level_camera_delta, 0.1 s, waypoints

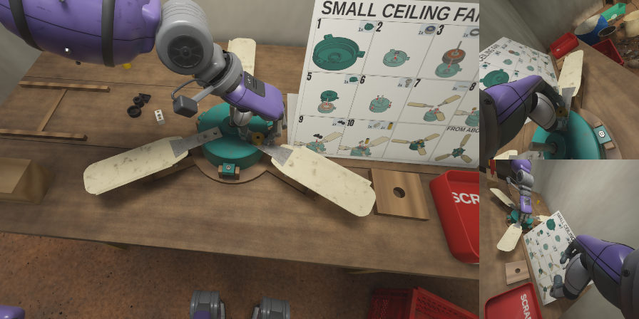R 440 146 163, 1 100 0, -60 0 80, 16, tips 17 25 106, 17 69 108, 6 44 74, -10 40 66. L 35 375 257, 0 100 0, -100 0 0, 21, tips 15 -29 124, 24 -64 126, 7 -65 125, -10 -42 56. Base. Head 6 61. Camera 469, 0 88 48, 100 0 0

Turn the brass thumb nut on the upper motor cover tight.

R500500500500499501501t501499501i500501501m500500499r500500500 L500499499500460500506t500503500i500497500m500496500r500500500 B500500500 E505497
